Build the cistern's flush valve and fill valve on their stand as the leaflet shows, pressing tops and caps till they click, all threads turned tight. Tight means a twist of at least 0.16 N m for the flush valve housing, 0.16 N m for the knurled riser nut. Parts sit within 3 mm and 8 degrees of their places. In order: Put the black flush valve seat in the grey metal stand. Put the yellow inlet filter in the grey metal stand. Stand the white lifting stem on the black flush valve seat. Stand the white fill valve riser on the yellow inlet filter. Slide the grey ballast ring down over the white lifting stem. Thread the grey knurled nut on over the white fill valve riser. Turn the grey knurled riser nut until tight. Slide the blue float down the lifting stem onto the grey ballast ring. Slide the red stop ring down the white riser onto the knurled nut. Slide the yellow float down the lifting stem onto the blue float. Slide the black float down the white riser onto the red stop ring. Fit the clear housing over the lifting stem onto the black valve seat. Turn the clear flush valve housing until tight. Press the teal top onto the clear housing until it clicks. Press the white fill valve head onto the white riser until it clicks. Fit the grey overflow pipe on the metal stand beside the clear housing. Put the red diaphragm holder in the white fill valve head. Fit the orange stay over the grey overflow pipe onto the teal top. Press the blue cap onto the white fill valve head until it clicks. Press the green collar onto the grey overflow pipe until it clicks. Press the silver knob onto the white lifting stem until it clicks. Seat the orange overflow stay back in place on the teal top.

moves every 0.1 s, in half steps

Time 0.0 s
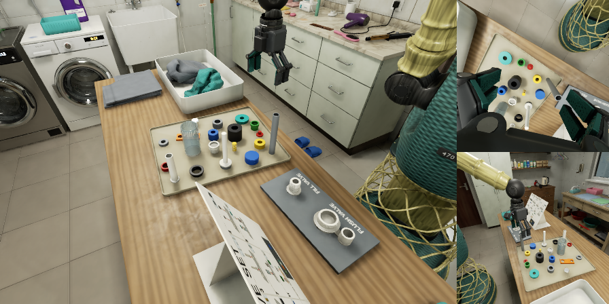C542 R531591437501600500560499420112e639480430

hold
B495500500
B486500500
B479500500
B482500500
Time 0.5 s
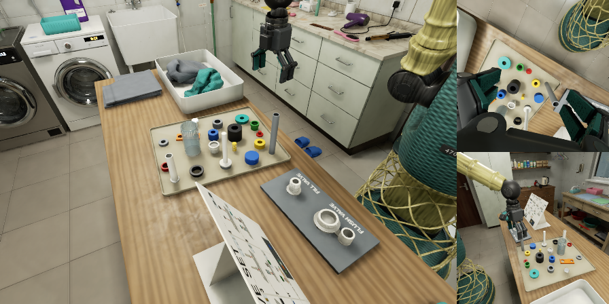C542 R536590442501600499560499420112e643480433

hold
hold
hold
hold
hold
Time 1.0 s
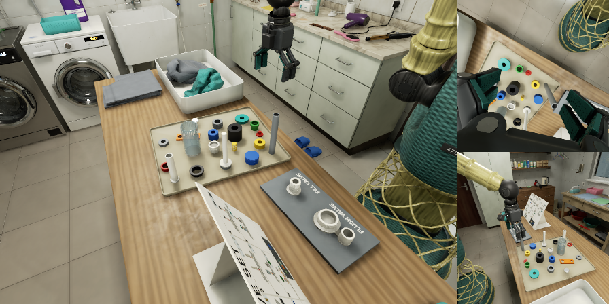C542 R537590442501600499560499420112e645480435

hold
R486488489500494500500e495504480
R475478478501486502460e486510456
R454486462503476501460e466520441
R434500447500466500460e445522461
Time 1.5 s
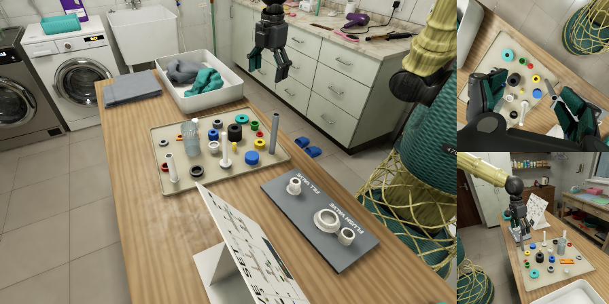C542 R529587435500600500571500429083e641483426

R422516439500460500464
R417524439500458500500
R418528436500458500500
R417532434498456501500e417528505
R418536436499458503500e418534502
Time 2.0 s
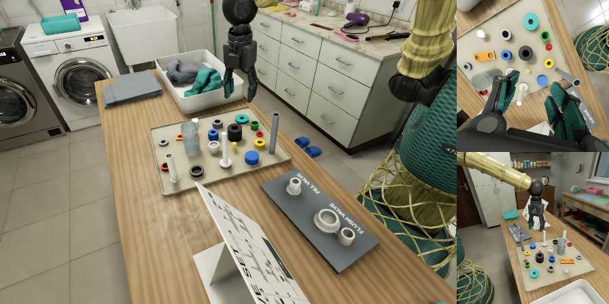C542 R506595418501600500593499463060e619490426

R421538437499458503500e418538502
R421542437498458501500
R422546439498460501500
R424552440499462503500
R427556441499462503500
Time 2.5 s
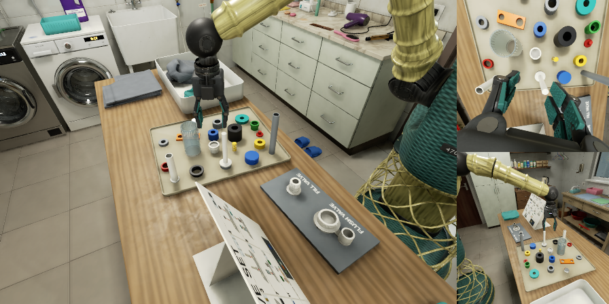C542 R484608401501600501600499501060e595503425

R430562444499464503500e418562504
R436570450498466501500e423564500
R453584464498474501500
R471594476499484503500
R488586488
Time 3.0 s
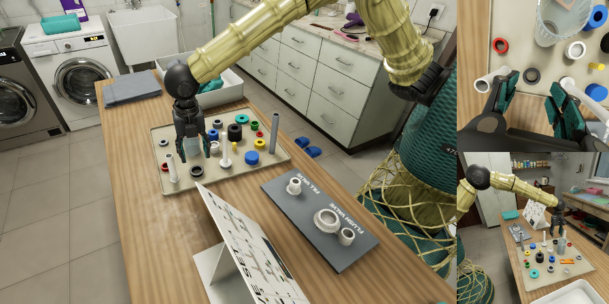C542 R471630391501600501597499525060e576520423

R497570497
R500552500
R502538499
R502520499
hold
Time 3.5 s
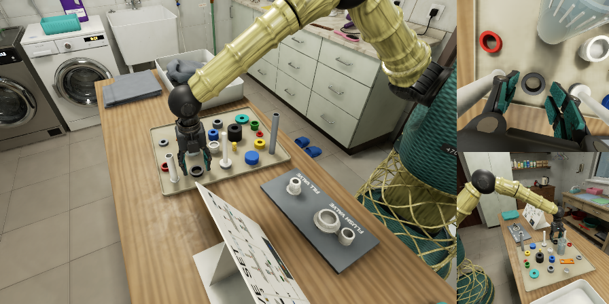C542 R471641391500600500597500524060e571525422

hold
hold
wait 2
R503498501
hold
R502498499
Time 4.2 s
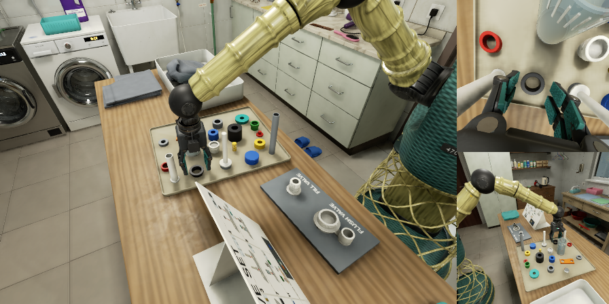C542 R471641391500600500597500524060e572525422

hold
hold
R499510503
R497522503
R499522503
R500514500
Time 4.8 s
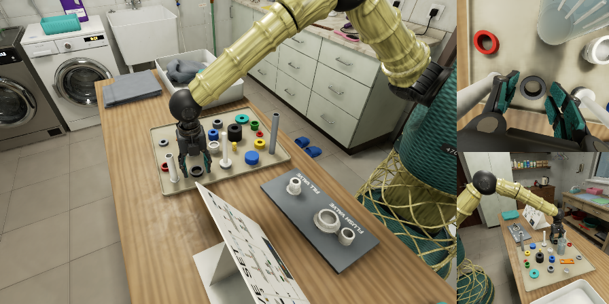C542 R471644391500600500597499524060e570526422

hold
R500500500
R500500500500500500460
R500500500500500500460
R502500499500500500460
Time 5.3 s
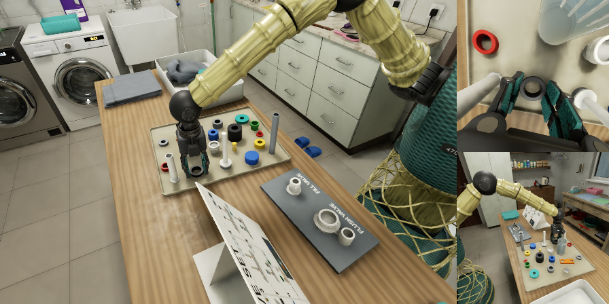C542 R471645391500600500597500524045e570527422

R502500499500500500490
R502500499500500500490
R500500500500500500490
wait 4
R505480498e512488497
R515462493e523476496
R540454477e538462492
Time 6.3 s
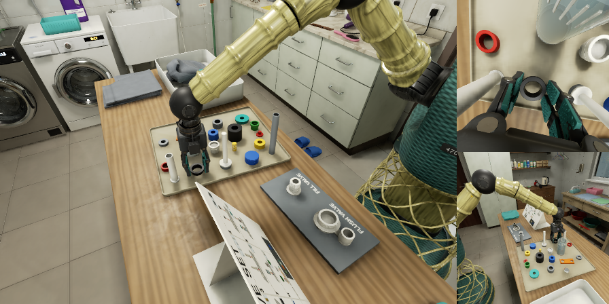C542 R472642391500600500597500524045e572524422

R565460464e552452483
R582470454e560450477
R591476448e564452476
R593480449e565456473
R593482449e563460474
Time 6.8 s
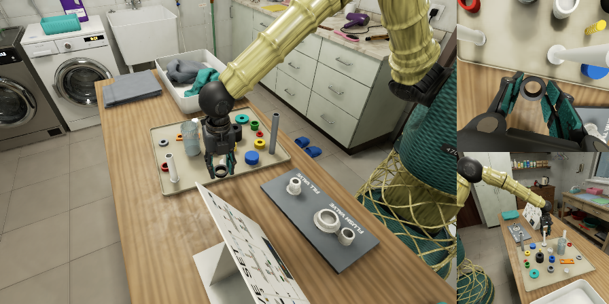C542 R494633379500600500597500524045e589511415

R592486447e563464474
R592490447e563468474
R595492448e563470474
R594492446e564472476
R594492446e564476476
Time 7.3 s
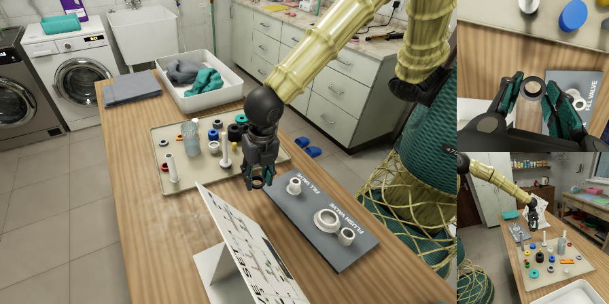C542 R520631364500600500597500524045e607502408

R594494446e563478474
R594496446e563482474
R593500449e563484474
R595502448e562488476
R592502447e560490477
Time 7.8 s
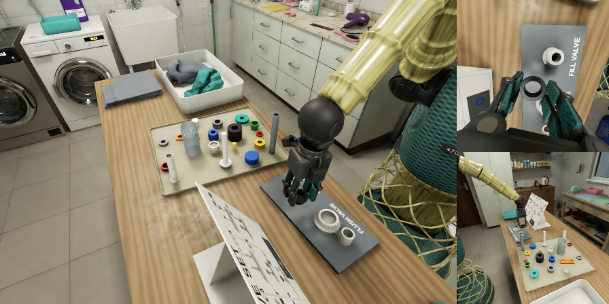C542 R544630351500600500597500524045e626497400

R578504454e550494479
R561508466e524494496
R542512476e499494512
R528512485
R515508489
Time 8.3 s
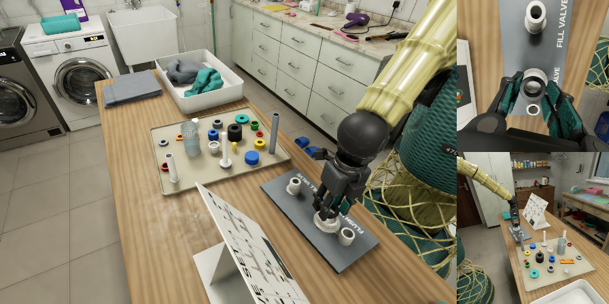C542 R562632341500600500597500524045e632496398

hold
R500500500
hold
R500500500498500501500
hold
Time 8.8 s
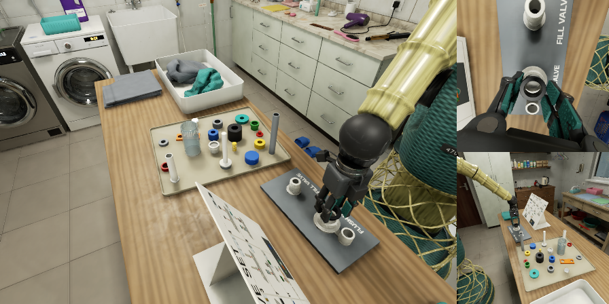C542 R563633340500600500597500525045e632496398

R500502500
R501508502
R501514502
R500516500
R500516500
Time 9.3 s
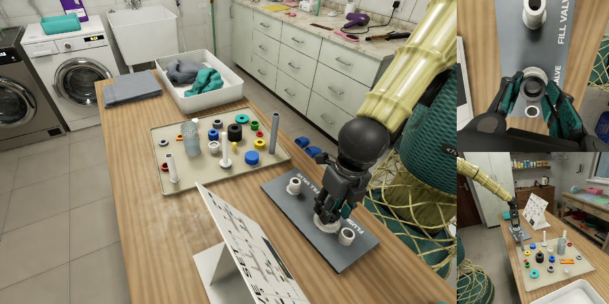C542 R562635340500600500597500525045e631497397

R500518500
R500516500
R500512500
R502508499
hold
